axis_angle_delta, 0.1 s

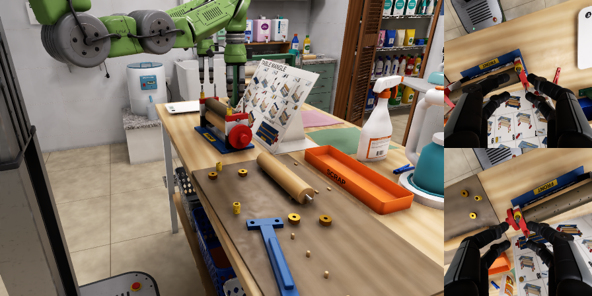R 546 5 215, 0 0 -100, 36 93 0, 28, tips 18 -22 146, 18 22 146, -18 22 146, -18 -22 146. L 537 254 215, 0 0 -100, 35 94 0, 28, tips 19 22 147, 18 -22 146, -18 -22 146, -18 22 146. Base. Camera 140 -877 443, 34 85 -40, 92 -38 -1

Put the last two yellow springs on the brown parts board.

right position: 0.0 -0.1 -0.9; rotation: 0.50 -0.42 0.76 0.7; gripper: 2.8; thumb: 0.0 0.0 0.0; index: 0.0 0.0 0.0; middle: 0.0 0.0 0.0; ring: 0.0 0.1 0.0
left position: 0.0 0.1 -0.9; gripper: 2.8; thumb: 0.0 0.0 0.0; index: 0.0 0.0 0.0; middle: 0.0 0.0 0.0; ring: 0.0 0.0 0.0
base: 0.0 0.0 0.0
